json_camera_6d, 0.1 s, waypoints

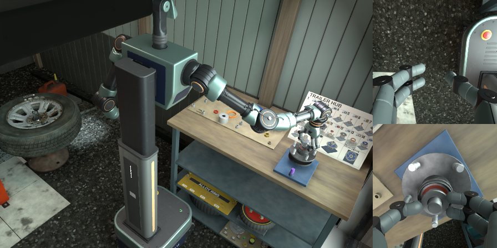R 618 114 1597, -8 76 64, 37 62 -69, 31, tips 0 -26 129, 12 23 130, -12 22 130. L -398 162 2078, -17 74 66, 72 54 -43, 30, tips 0 24 145, 12 -23 147, -12 -23 147. Base. Camera 2028, 6 -78 -62
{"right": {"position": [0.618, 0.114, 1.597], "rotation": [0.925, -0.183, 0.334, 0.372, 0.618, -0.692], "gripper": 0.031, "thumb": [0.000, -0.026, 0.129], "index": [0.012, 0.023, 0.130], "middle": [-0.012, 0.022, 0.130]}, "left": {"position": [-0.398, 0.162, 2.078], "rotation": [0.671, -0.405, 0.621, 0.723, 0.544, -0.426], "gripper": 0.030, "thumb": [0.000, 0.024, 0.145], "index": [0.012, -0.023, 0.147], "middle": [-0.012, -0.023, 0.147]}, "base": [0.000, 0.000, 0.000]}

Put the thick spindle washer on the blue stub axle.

{"right": {"position": [0.618, 0.120, 1.602], "rotation": [0.925, -0.184, 0.333, 0.372, 0.617, -0.693], "gripper": 0.017, "thumb": [0.000, -0.023, 0.129], "index": [0.012, 0.020, 0.129], "middle": [-0.012, 0.020, 0.129]}, "left": {"position": [-0.399, 0.162, 2.079], "rotation": [0.674, -0.399, 0.621, 0.718, 0.550, -0.426], "gripper": 0.030, "thumb": [0.000, 0.024, 0.146], "index": [0.012, -0.023, 0.147], "middle": [-0.012, -0.023, 0.147]}, "base": [0.000, 0.000, 0.000]}
